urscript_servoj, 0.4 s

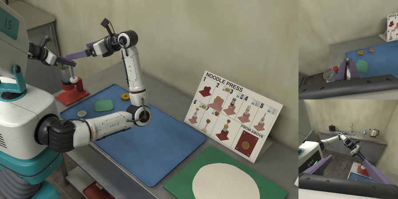R joints 77 28 -17 99 -64 95 -8, 387 -60 1281, -7 91 -40, 100 3 -9, 128. L joints 97 59 -81 125 -118 64 52, 547 156 1080, 74 -30 -60, -37 -93 0, 11. Torso joints 330. Base. Camera -464 -866 1880, 70 39 -60, 48 -88 0
servoj([1.3375, 0.4972, -0.2895, 1.7288, -1.1217, 1.6574, -0.1418]) # right
rq_move(0) # right
servoj([1.6860, 1.0308, -1.4078, 2.1892, -2.0670, 1.1129, 0.9098]) # left
rq_move(233) # left
set_torso([0.330])
set_base([0.000, 0.000, 0.0000])

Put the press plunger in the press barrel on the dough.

servoj([1.3388, 0.4968, -0.2896, 1.7287, -1.1214, 1.6576, -0.1414]) # right
servoj([1.7490, 1.0954, -1.3415, 2.0383, -1.9572, 1.1901, 0.7904]) # left
rq_move(255) # left
set_base([0.000, 0.000, -0.0001])
